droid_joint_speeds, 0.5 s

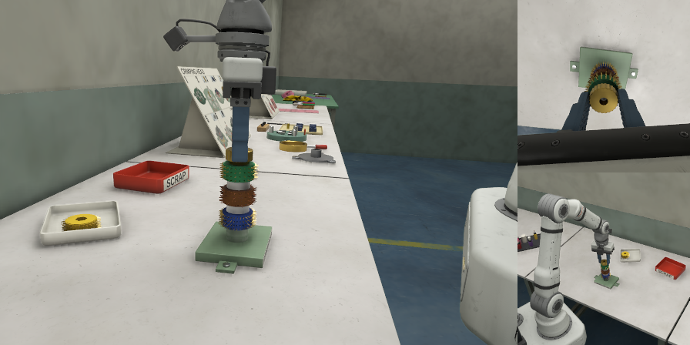R joints -20 18 120 0 43 167, 468 147 148, -1 0 -100, 53 -85 -1, 37. Torso joints 478. Camera 196 607 254, 45 -86 -25, -88 -47 4

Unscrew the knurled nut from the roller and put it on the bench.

[0.00, 0.00, 0.00, 0.00, 0.00, -0.36, 0.76, 0.000]
